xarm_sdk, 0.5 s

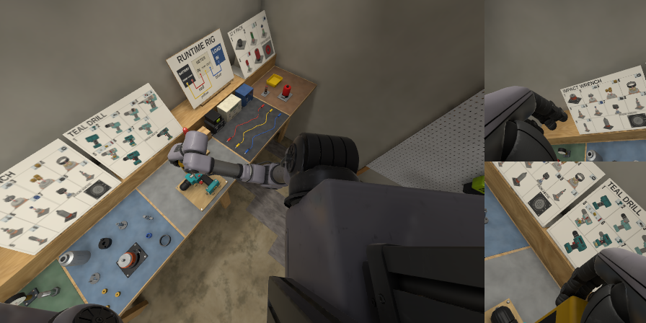R 464 -348 1082, 1 -2 -100, 99 -14 1, 34, tips 2 21 123, 22 67 125, 5 73 126, -14 78 121, -32 66 109. L 621 -50 1498, 0 0 -100, -100 0 0, 96, tips 15 12 123, 26 -105 124, 5 -106 125, -16 -106 122, -40 -102 103. Base. Head -83 62. Camera 168 -63 1723, 6 -46 -89, -99 -12 0
right.set_servo_cartesian([463.6, -347.8, 1082.1, 179.2, 1.3, 81.8])
right.set_gripper_position(303)
right.move_thumb(2.0, 21.1, 122.5)
right.move_index(22.3, 67.4, 124.9)
right.move_middle(5.0, 73.3, 125.6)
right.move_ring(-13.6, 78.1, 121.5)
right.move_little(-32.1, 66.4, 109.5)
left.set_servo_cartesian([620.6, -50.1, 1498.3, 180.0, 0.0, -90.0])
left.set_gripper_position(850)
left.move_thumb(15.0, 12.0, 123.1)
left.move_index(25.9, -105.4, 124.4)
left.move_middle(5.0, -106.2, 125.3)
left.move_ring(-16.1, -106.3, 121.7)
left.move_little(-39.7, -102.0, 103.2)
base.move(0.0, 0.0, 0.0)
head.move(-83.0, 62.4)

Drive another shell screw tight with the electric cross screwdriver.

right.set_servo_cartesian([461.7, -347.8, 1084.7, 178.9, 1.2, 91.1])
right.set_gripper_position(173)
right.move_thumb(14.4, 65.2, 105.7)
right.move_index(20.4, 45.1, 116.0)
right.move_middle(5.0, 58.4, 120.4)
right.move_ring(-13.6, 73.0, 120.5)
right.move_little(-31.7, 66.3, 109.4)
left.set_servo_cartesian([620.7, -50.2, 1498.1, 180.0, 0.0, -90.0])
